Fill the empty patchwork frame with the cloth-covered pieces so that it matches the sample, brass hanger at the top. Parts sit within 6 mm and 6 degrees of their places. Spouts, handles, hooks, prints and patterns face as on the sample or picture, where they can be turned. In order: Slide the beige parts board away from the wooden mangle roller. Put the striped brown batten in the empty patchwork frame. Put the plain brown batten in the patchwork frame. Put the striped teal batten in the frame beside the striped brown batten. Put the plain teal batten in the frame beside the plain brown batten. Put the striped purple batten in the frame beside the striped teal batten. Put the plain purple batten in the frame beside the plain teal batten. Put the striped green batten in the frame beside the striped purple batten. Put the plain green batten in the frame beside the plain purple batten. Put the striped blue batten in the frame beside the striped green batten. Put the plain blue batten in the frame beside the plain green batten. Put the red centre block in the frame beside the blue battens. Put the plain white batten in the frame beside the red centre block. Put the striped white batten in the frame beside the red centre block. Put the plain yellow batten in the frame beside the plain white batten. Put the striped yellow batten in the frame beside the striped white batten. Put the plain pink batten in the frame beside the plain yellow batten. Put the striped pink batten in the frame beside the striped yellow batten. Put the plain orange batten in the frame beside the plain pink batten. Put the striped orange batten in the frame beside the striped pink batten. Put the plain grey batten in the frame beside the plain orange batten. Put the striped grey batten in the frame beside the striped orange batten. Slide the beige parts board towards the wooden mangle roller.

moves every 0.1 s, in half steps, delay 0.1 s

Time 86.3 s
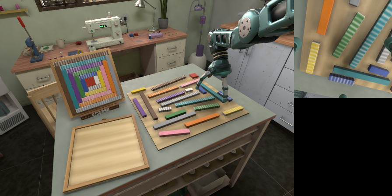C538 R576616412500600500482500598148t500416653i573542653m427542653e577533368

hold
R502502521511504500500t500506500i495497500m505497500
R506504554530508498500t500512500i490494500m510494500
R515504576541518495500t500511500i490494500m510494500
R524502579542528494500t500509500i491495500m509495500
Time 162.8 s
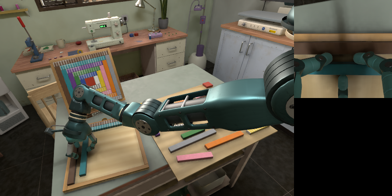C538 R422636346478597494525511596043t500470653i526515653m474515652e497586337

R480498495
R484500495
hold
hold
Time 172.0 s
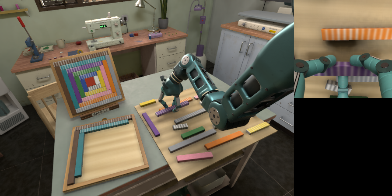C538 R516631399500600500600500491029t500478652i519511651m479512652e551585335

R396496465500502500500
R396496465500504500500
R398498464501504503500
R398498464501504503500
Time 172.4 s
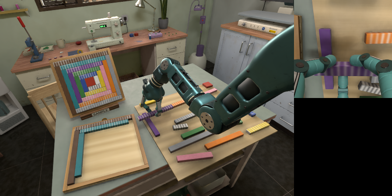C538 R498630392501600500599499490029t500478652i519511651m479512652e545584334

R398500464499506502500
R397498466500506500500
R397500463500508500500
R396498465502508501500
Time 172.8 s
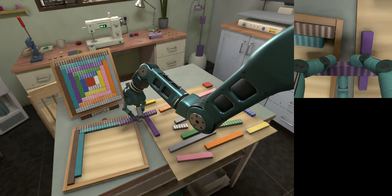C538 R477630385500600499599499486029t500478652i519511651m479512652e536582333

R398498464501510503500
R400498465501510503500
R406500466500510500500
R415500471500510500500
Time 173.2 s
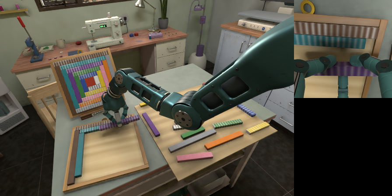C538 R456630378500600500598500480029t500478652i519511651m479512652e524577333

R436500479500508500500
R458498485501506503500
R479498492
hold
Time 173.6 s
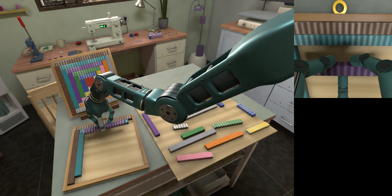C538 R442630373500600500597499474029t500478652i519511651m479512652e514570333

hold
hold
R500522500500498500500
R501542498
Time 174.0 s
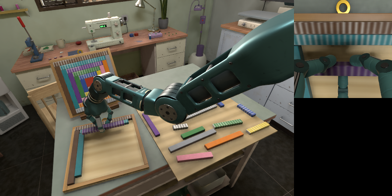C538 R441630372500600500596500474029t500478652i519511651m479512652e514570333

R501548498
R500538500
R500524500
R500514500500498500500
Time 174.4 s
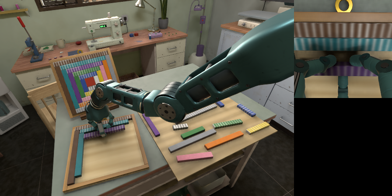C538 R441639372500600500597500474029t500478652i519511651m479512652e513569334

R498506499t500501499i498499499m504497498
Rt500496500i503502500m500500499
Rt500493500i506503501m496502500
Rt500493501i506504501m496502500
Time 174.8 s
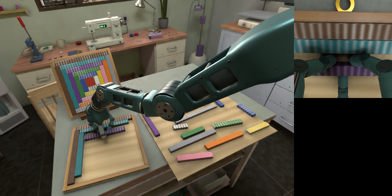C538 R441640372500600500597500475031t500477652i520512651m478513652e513569334

Rm496502501
R502498501503500499500m498501500
R502490501517500503500t500500499
R502482501530500508500t500501500
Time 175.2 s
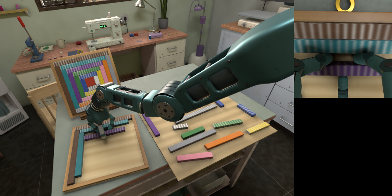C538 R441640372500600501597500475043t500470653i526515652m474515652e514570332

R502482504532500509500
R499486509525500508500
R496494519516500505500
R494498522
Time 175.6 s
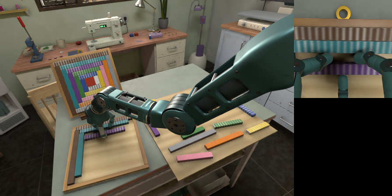C538 R441636374494598521597511476043t500471653i526515652m474515652e519576327

R494500522
R495500516
R497498510
hold
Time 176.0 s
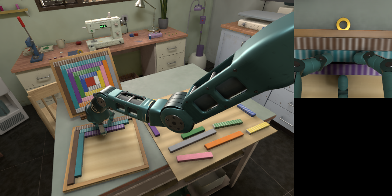C538 R439636378494597522597511477043t500471653i526515652m474515652e517574328

hold
hold
R500492500489502496500t500498500i501501500m499501500
R502484501478500494500
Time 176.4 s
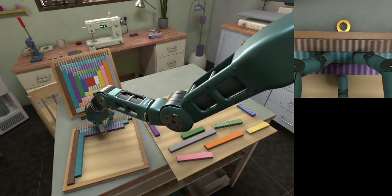C538 R439636378494597522597511476043t500471653i526515652m474515652e516573330

R510478506481496496500
R528484504489490496500
R548482505491482495500
R567478509491474495500
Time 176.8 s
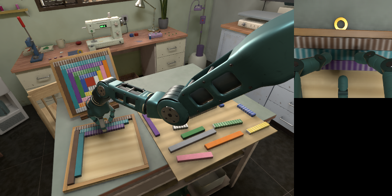C538 R443632379497599510598505480045t500469653i527516652m473516652e518573333

R585482513490468494500
R596486514490464494500
R603492514491464495500
R606496513493464496500
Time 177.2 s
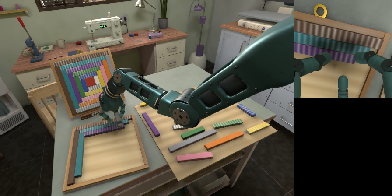C538 R460629381499600504600501502046t500469653i527516652m473516652e529578335

R609500512495464497500
R608500514497464498500
R601500513497466498500
R590500513497472498500
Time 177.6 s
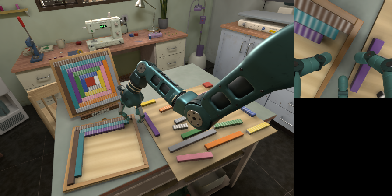C538 R480628383499600501597500524046t500469653i527516652m473516652e537581335

R569502508499480497500
R547502507499486497500
R524502502
R508500502
